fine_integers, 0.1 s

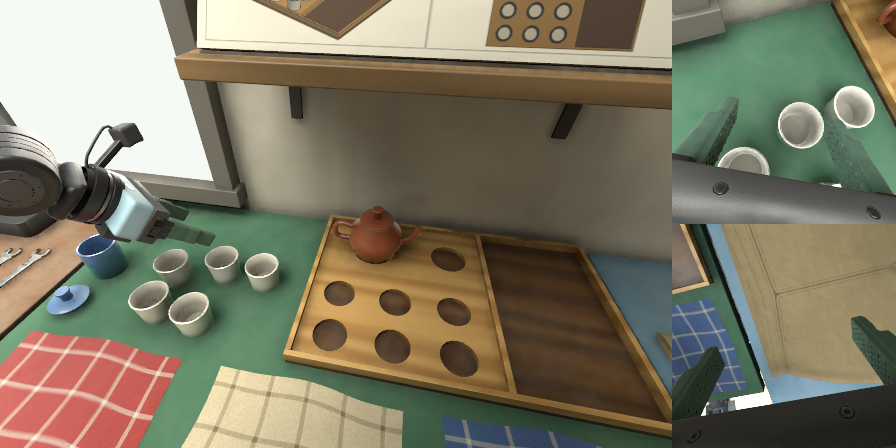R 383 -485 1026, 0 0 -100, 0 -100 0, 110. L 547 313 892, 56 -36 -75, -54 -84 0, 76. Base. Head 12 40. Camera 231 17 1205, 75 15 -64, 20 -98 0
38285,-48452,102572,-31409,-9,-23,11000,54712,31338,89225,26489,-7795,10107,7601,0,0,0,2010,7001

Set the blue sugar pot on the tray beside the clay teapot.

38285,-48448,102572,-31418,-9,-15,11000,53848,36251,88654,26634,-8092,9602,7901,-10,1,0,2009,6999
